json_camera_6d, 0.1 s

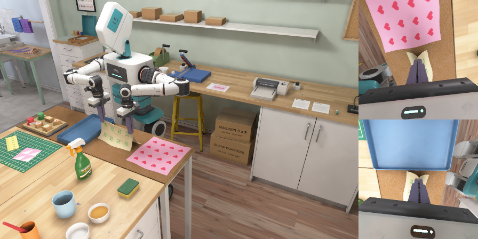R -478 3 1699, 2 86 50, 57 -42 70, 3. L -282 69 1578, 1 87 50, -57 42 -71, 3. Base. Camera 1837, -2 -86 -50
{"right": {"position": [-0.478, 0.003, 1.699], "rotation": [-0.819, -0.275, 0.503, 0.573, -0.424, 0.701], "gripper": 0.003}, "left": {"position": [-0.282, 0.069, 1.578], "rotation": [0.821, 0.278, -0.498, -0.571, 0.416, -0.708], "gripper": 0.003}, "base": [0.000, 0.000, 0.000]}

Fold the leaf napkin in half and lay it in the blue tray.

{"right": {"position": [-0.482, -0.035, 1.687], "rotation": [-0.788, -0.297, 0.540, 0.615, -0.407, 0.675], "gripper": 0.005}, "left": {"position": [-0.294, 0.038, 1.556], "rotation": [0.786, 0.303, -0.540, -0.619, 0.403, -0.675], "gripper": 0.005}, "base": [0.000, 0.000, 0.000]}
